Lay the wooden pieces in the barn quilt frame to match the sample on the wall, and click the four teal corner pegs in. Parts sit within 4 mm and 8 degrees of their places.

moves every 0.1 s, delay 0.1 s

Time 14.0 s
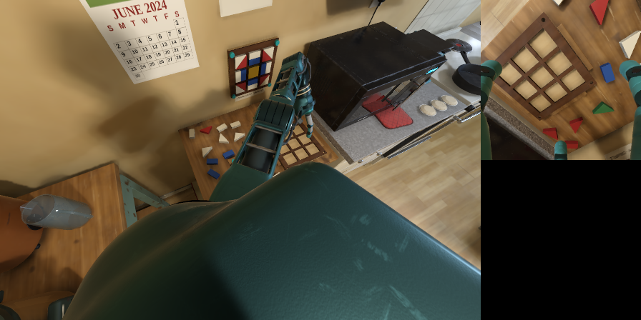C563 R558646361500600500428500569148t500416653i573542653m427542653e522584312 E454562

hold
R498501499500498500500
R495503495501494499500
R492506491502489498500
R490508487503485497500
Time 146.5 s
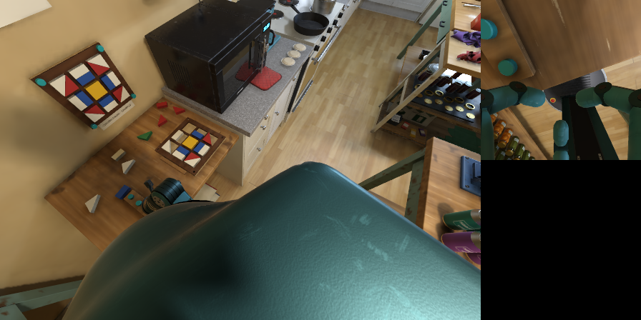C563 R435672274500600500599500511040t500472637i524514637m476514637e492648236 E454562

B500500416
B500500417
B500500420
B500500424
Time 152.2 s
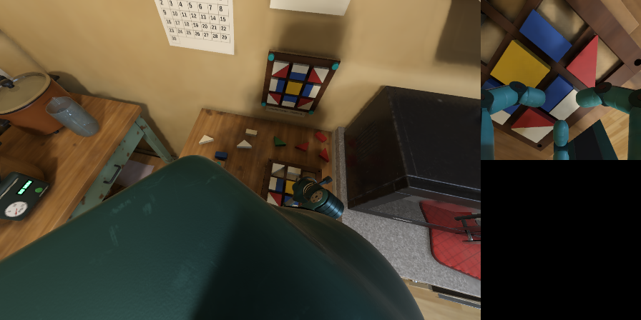C563 R558672287500600500499500400040t500472637i524514637m476514637e513648234 E554562

R480498530500483500500
R474499538500479500500
R469499545500476500500
R465499550500475501500
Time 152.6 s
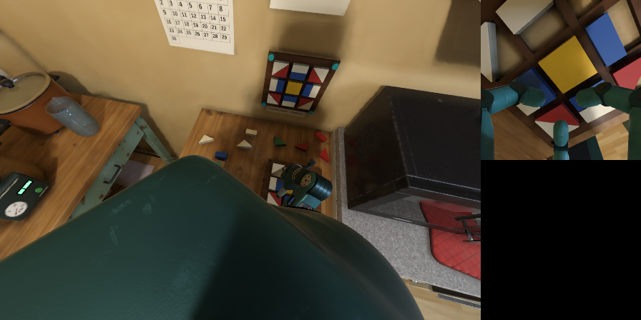C563 R547672302501600499528499404040t500472637i524514637m476514637e517648241 E554562

R463499552501476501500
R463500553501477501500
R463501554501478501500
R463502554501479501500
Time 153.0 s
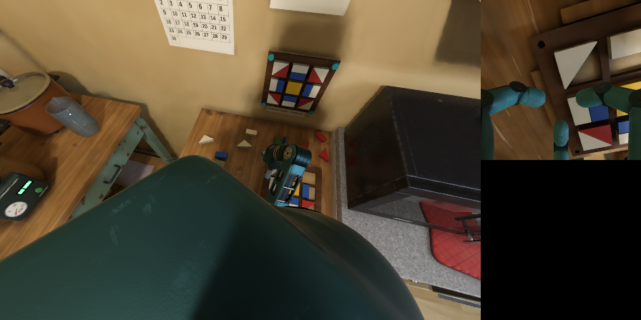C563 R530672327501600499561499421040t500472637i524514637m476514637e520645256 E554562

R463503554501481501500
R463504553501482501500
R464505553501483500500
R467507549501486500500
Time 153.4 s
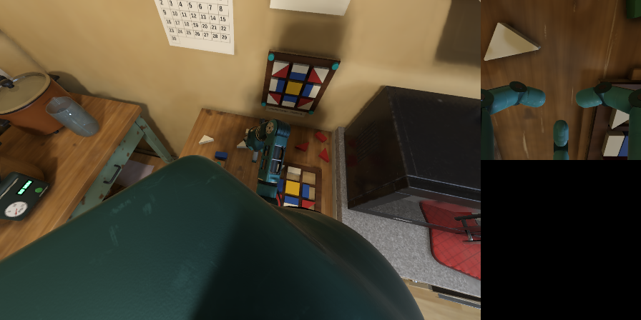C563 R516674346501600499578499437040t500472637i524514637m476514637e519638274 E554562

R471510543501488501500
R479513531501492501500
R486513520501495501500
R494509509
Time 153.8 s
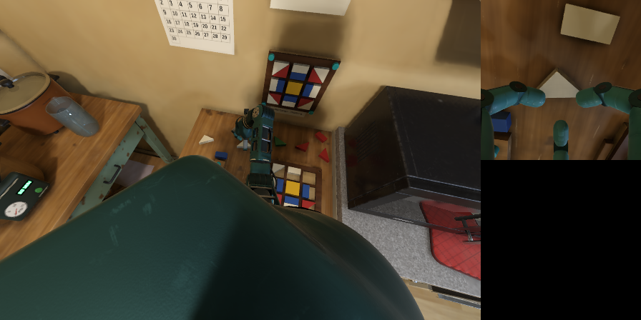C563 R507679359500600499585499447040t500472637i524514637m476514637e516630285 E554562

R499503503
R501501500501500500500
hold
R501501500
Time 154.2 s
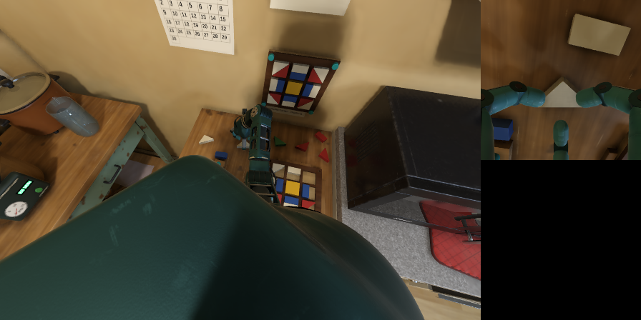C563 R506679361500600500585500448040t500472637i524514637m476514637e516630286 E554562

R502507501
R502513501500499500500
R501513501
R501509500
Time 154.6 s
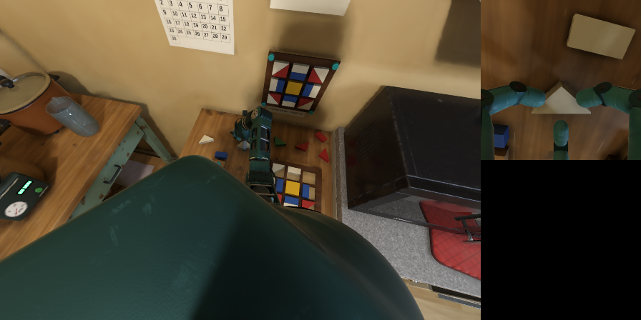C563 R507684361500600500586500449040t500472637i524514637m476514637e516630286 E554562

R500505500
hold
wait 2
Rt500506500i496497500m505497500
hold
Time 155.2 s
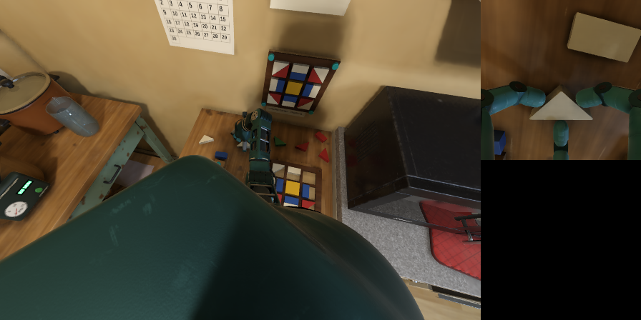C563 R507685361500600500586500449039t500472637i524514637m476514637e516630286 E554562

Ri496497500
Rt500503500i496498500m504498500
Rt500501498i495497497m505497497
Rt500508494i487493491m513493491
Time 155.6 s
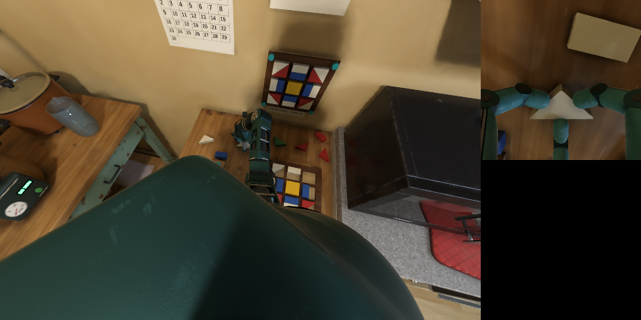C563 R507685361500600500586500449030t500476637i520512637m480512637e516630286 E554562

Rt500514490i480488484m520489484
Rt500515490i479488483m521488483
Rm520488484
Rt500514490i480488484
Rm520489485
Rt500513491i481489485m519489485
hold
R500499500m519489486
R500492500
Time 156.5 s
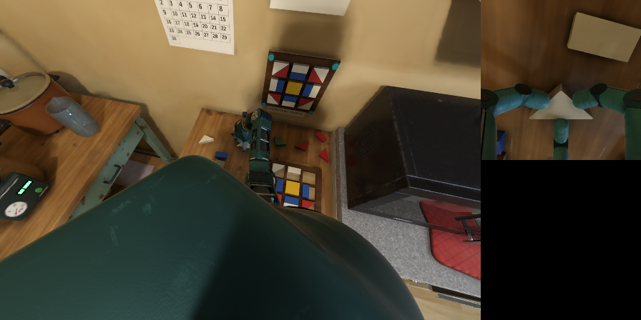C563 R507685361500600500586500449030t500477636i520512637m480512637e516630286 E554562

R502483499500501500500
R509476495500503500500
R518474489500506500500
R533477481500510500500
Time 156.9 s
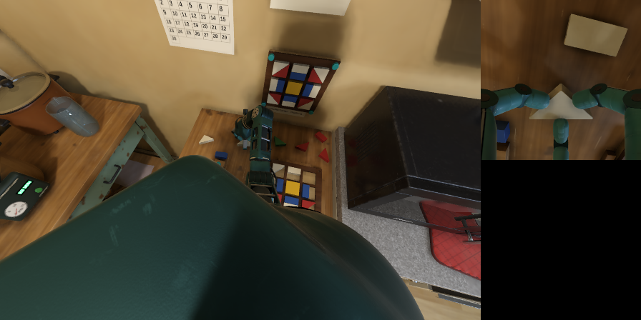C563 R510676359500600500584500445030t500477636i520512637m480512637e518631284 E554562

R546483475500515500500
R554489469500518500500
R557492467499520500500
R559496466499521500500
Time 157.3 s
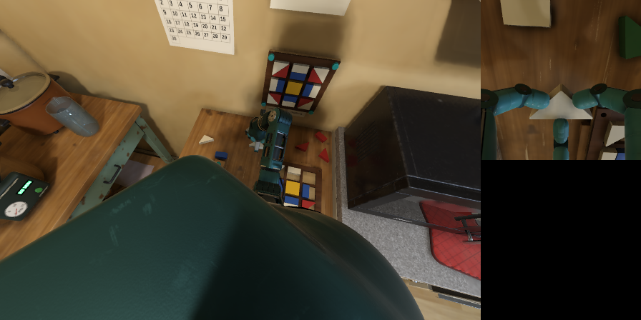C563 R528671349500600501571501429030t500477636i520512637m480512637e525637275 E554562

R559498467499522500500
R559500467499522500500
R559500467499523499500
R559502466500523499500
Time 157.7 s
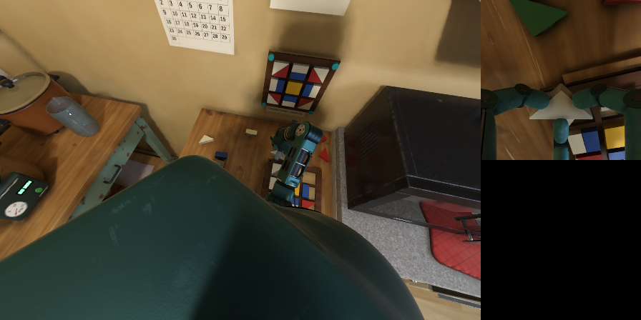C563 R553670335499600500545501411030t500477636i520512637m480512637e532639265 E554562

R558503467500522499500
R553506470499521500500
R548507473499519500500
R537508480500514499500
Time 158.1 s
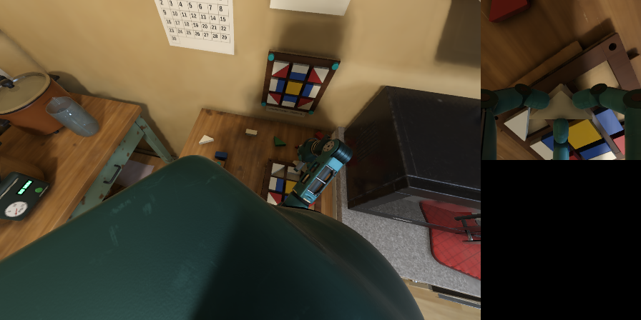C563 R576672321499600500514501401030t500477636i520512637m480512637e538640259 E554562

R525508486500509499500
R512506493500505499500
hold
R500500500
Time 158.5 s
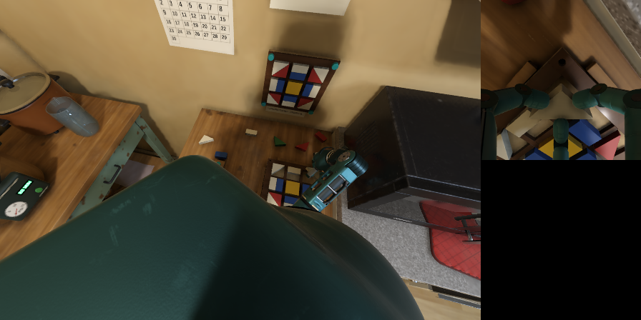C563 R585674316500600501502501400030t500477636i520512637m480512637e539640257 E554562

hold
R500501500
R499505500499500500500
R498511499498500501500
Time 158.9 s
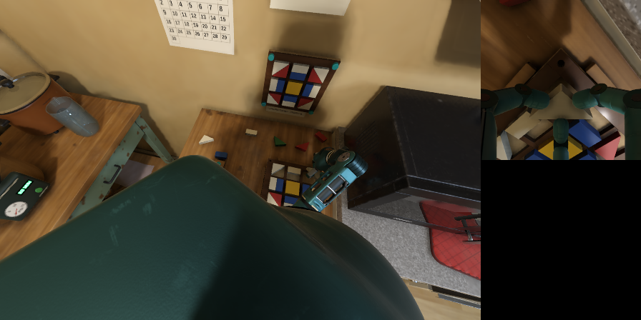C563 R585676316500600500502500400030t500477636i520512637m480512637e539640257 E554562

R498512499
R499510500
R500507500
R500506500t500512492i482488485m518489486
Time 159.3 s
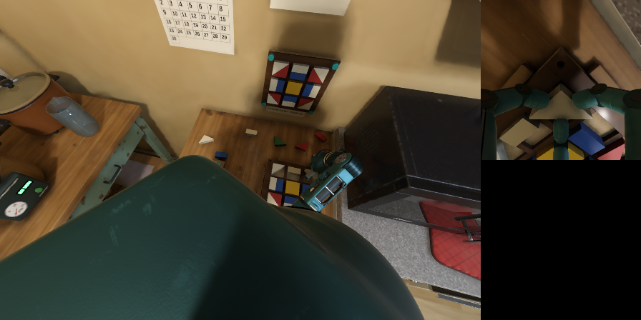C563 R585679316499600499502499400030t500477636i520512637m480512637e538641257 E554562

R501506500
R502506501
hold
hold
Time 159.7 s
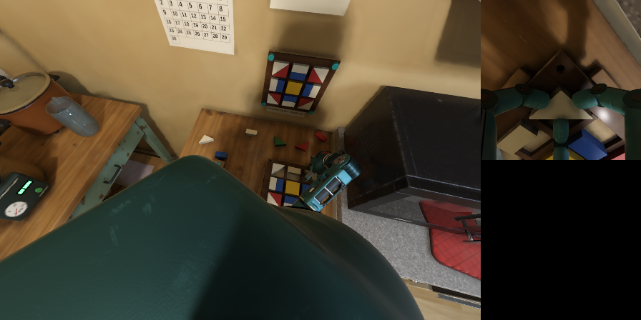C563 R585682316499600499502499400030t500477636i520512637m480512637e538641257 E554562

hold
R500500500
Rt500509494i486491489m514491490
Rt500503498i495497497m505497497
Rt500499500i501500500m500500501
Rt500498500i501501500m499501500
Rt500497500i502501500m498501500
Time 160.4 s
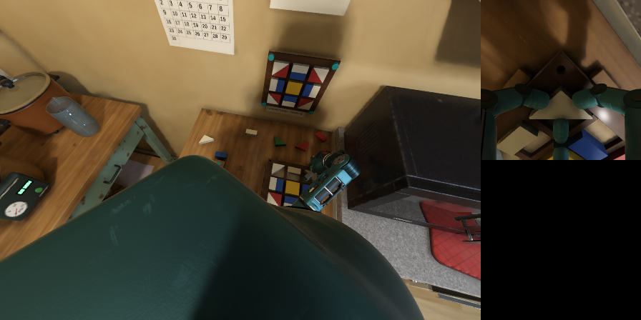C563 R585682316499600499502499400031t500476636i521512637m480512637e538641257 E554562

Rt500497500i503502500m497502500
Rt500497500i504502500m496502500
hold
hold
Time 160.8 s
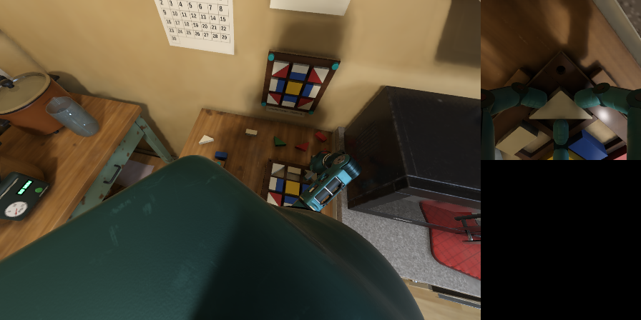C563 R585682316499600499502499400038t500473636i524514637m476514637e538641257 E554562

hold
R500499500
R500493501
R500486503500499500500
R499482512500497500500
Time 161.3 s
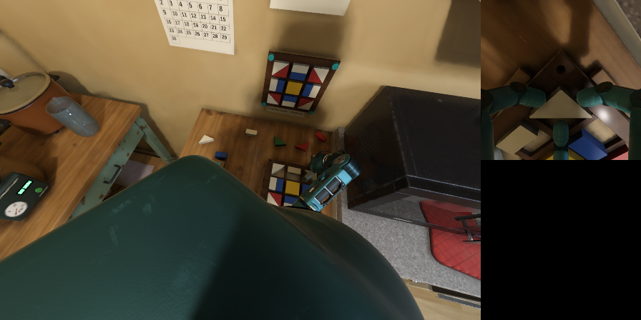C563 R585680316499600499503499400040t500472636i525514637m475514637e539640257 E554562

R498482523500494500500
R498485535500492500500
R497489545500490500500
R497495552501489500500
